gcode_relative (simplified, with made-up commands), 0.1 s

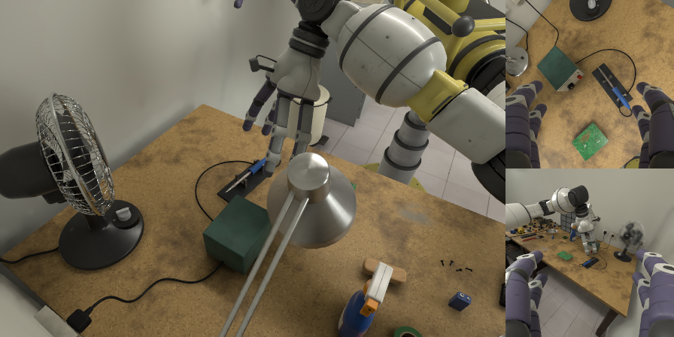R 671 -29 356, 14 96 -24, 98 -9 19, 202, tips 29 -117 235, 29 116 235, -29 116 235, -29 -116 235. L 741 477 184, 34 27 -90, 14 -96 -23, 202, tips 29 117 235, 29 -117 234, -29 -117 234, -29 117 234. Camera 825 1074 718, -5 -70 -72, -100 7 0

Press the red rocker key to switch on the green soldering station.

M2
